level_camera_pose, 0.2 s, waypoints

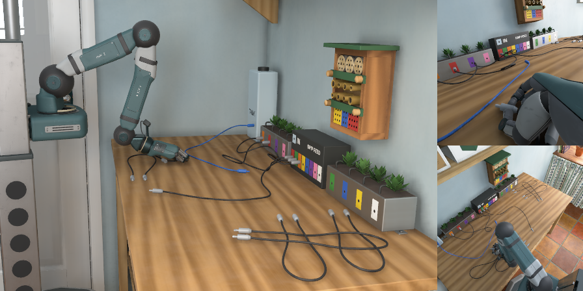R -122 481 1852, 55 59 59, 76 -6 -65, 0, tips 19 36 106, 19 58 108, 6 45 64. Base. Camera 479, 0 22 97, 100 -2 0
R470620713555559559576494435000t500500500i500500500m500500500 B500500500

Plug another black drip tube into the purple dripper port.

R471616714555559560576496435000t503525482i505476482
